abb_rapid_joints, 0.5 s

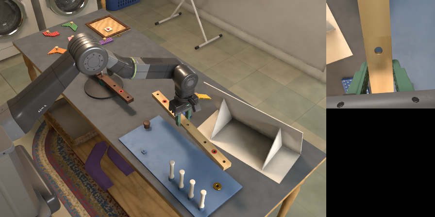R joints 100 69 41 0 69 -94, -125 -687 141, 0 0 -100, 11 99 0, 36. Torso joints 541. Camera -813 -10 1128, 56 -46 -69, -64 -77 0
MoveAbsJ [99.8,69.3,41.2,0.1,69.1,-93.7], vmax, fine, tool0;
g_MoveTo 35.5;
Set_torso [540.8];

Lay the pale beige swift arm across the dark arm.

MoveAbsJ [90.1,63.3,47.9,-0.2,68.6,-64.7], vmax, fine, tool0;
g_MoveTo 25.7;
